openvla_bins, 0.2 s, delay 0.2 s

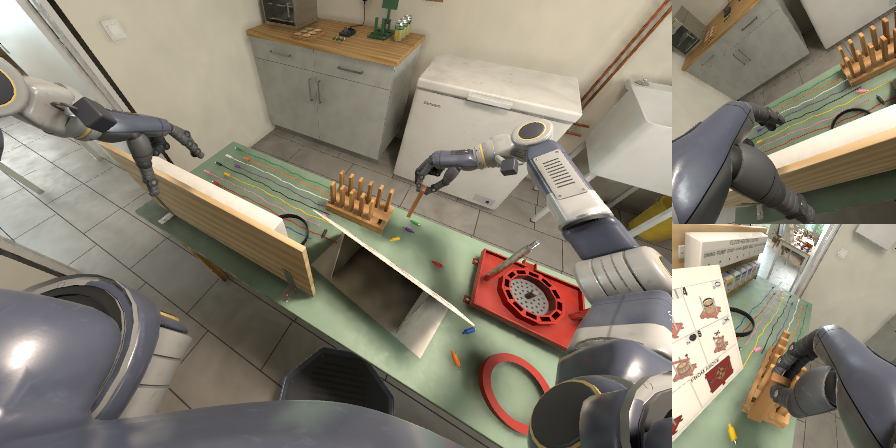R 244 -98 619, -33 63 70, -84 -54 8, 7, tips 15 37 124, 23 58 126, 6 58 125, -10 41 57, -22 42 51. L -319 -108 447, 0 59 81, -33 77 -55, 96, tips 15 12 123, 23 -106 124, 6 -106 125, -10 -40 66, -21 -39 60. Base. Camera 1471, 0 -58 -81

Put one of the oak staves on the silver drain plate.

157 133 99 128 128 128 0 128 128 128 128 128 128 128 128 128 128 128 128 128 128 128 128 128 128 128 128 128 255 128 128 128 128 128 128 128 128 128 128 128 128 128 128 128 128 128 128
